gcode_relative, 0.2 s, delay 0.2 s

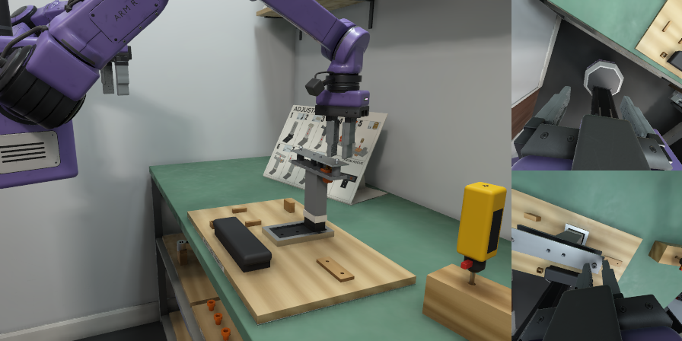R 568 -415 228, 1 0 -100, 22 -98 0, 22. L 320 140 339, 0 0 -100, 0 -100 0, 94. Base. Camera -57 -896 380, 62 74 -24, 77 -64 0

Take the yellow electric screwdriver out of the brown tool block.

T1 G91 G1 X-3.4 Y-47.5 Z6.2 A0.7 B-3.6 C-3.4 S61.7
